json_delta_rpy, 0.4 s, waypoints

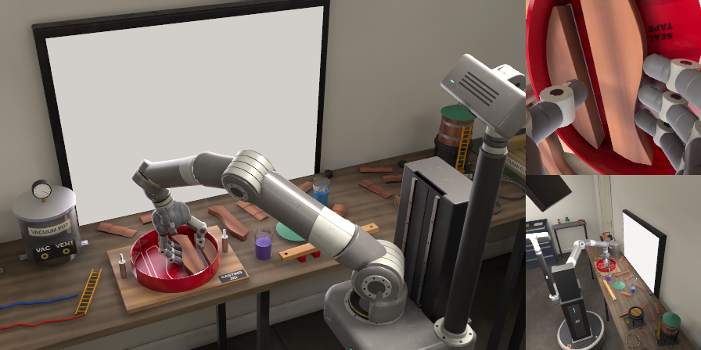R 390 -516 68, -32 7 -95, 92 -23 -32, 49, tips 0 -37 176, 30 35 178, 0 35 178, -30 35 178. Base. Camera 776 955 1226, -34 -79 -51, -92 39 1

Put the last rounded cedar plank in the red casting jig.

{"arm": {"position": {"x": -8.2, "y": -0.5, "z": 0.4}, "rotation": {"roll": 0.1, "pitch": 0.9, "yaw": 0.0}, "thumb": {"thumb_x": 0.0, "thumb_y": 0.5, "thumb_z": 0.0}, "index": {"index_x": 0.0, "index_y": -0.5, "index_z": -0.1}, "middle": {"middle_x": 0.0, "middle_y": -0.6, "middle_z": -0.1}, "ring": {"ring_x": 0.0, "ring_y": 0.1, "ring_z": 0.0}}}
